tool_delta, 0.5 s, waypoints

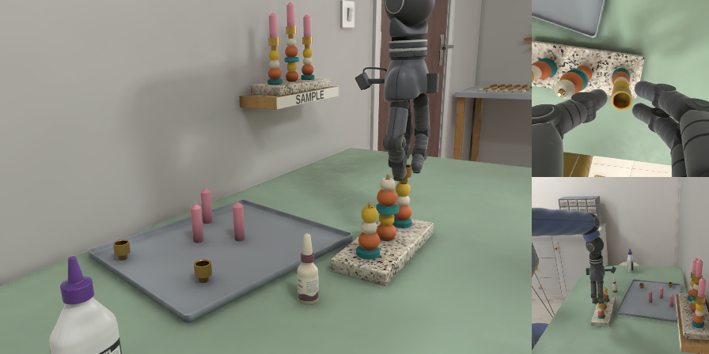R 231 205 782, 1 100 0, 52 0 85, 32, tips 0 -28 177, 15 26 178, -15 27 178. Base. Camera 343, -1 27 96, 100 4 0

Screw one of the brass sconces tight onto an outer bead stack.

R498500499500500406501t500500500i500499500m500500500 B500500500
